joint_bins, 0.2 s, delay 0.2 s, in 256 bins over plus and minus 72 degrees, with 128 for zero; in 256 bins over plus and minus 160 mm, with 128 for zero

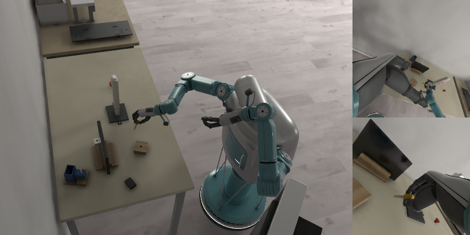R joints 43 63 -35 124 9 -79 68, 581 -380 113, 38 -22 -90, 84 -33 43, 13, tips 15 31 124, 22 59 126, 4 58 125. L joints 140 32 -48 105 -80 95 -41, 390 30 577, 9 -90 -43, -88 -28 38, 96, tips 15 12 123, 21 -106 124, 4 -106 125. Torso joints 172. Base. Camera 986 762 1596, -32 -56 -76, -91 41 9

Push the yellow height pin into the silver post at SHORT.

121 130 134 128 125 128 143 2 128 128 128 128 128 128 128 128 128 128 128 128 128 128 128 128 255 128 128 128 128 128 128 128 128 128 128 128 128 128
